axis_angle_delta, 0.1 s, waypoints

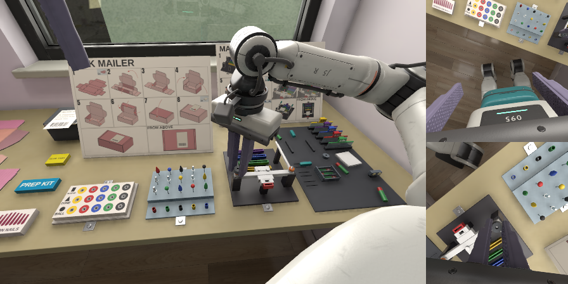R 362 -262 81, -1 0 -100, 96 30 0, 18. L 304 27 386, 0 0 -100, 0 -100 0, 128. Base. Head -33 40. Camera 141 -46 417, 64 -42 -64, -55 -84 0

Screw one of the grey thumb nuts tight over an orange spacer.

right position: 0.1 -0.1 0.0; rotation: 0.02 -0.01 -1.00 28.1; gripper: 2.8
left position: 0.0 -0.1 -0.1
base: 0.0 0.0 0.0
head: 1.0 -0.8
